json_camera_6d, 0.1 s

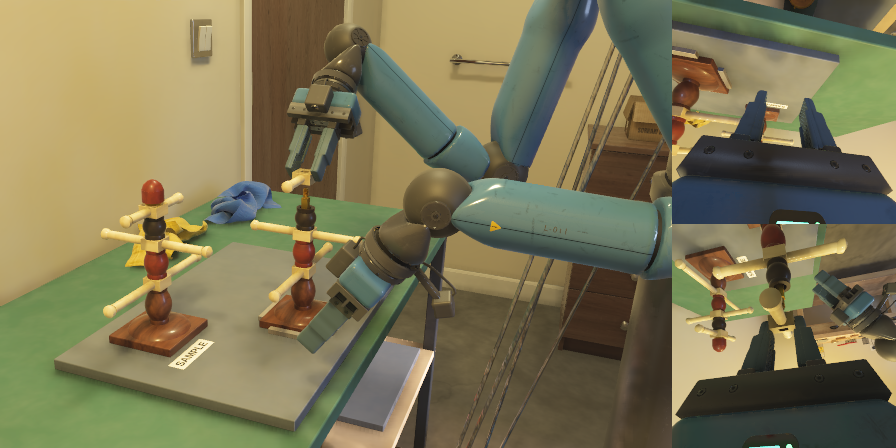R -43 -80 922, -28 87 -40, 94 16 -31, 27. L -20 129 795, -58 68 44, -34 29 -90, 42. Base. Camera 480, 4 -95 -32
{"right": {"position": [-0.043, -0.080, 0.922], "rotation": [0.213, 0.461, 0.862, 0.936, 0.157, -0.315], "gripper": 0.027}, "left": {"position": [-0.020, 0.129, 0.795], "rotation": [0.737, 0.673, -0.063, -0.339, 0.287, -0.896], "gripper": 0.042}, "base": [0.000, 0.000, 0.000]}

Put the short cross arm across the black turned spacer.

{"right": {"position": [-0.042, -0.078, 0.921], "rotation": [0.214, 0.464, 0.859, 0.939, 0.145, -0.312], "gripper": 0.000}, "left": {"position": [-0.021, 0.129, 0.795], "rotation": [0.737, 0.673, -0.064, -0.339, 0.287, -0.896], "gripper": 0.042}, "base": [0.000, 0.000, 0.000]}
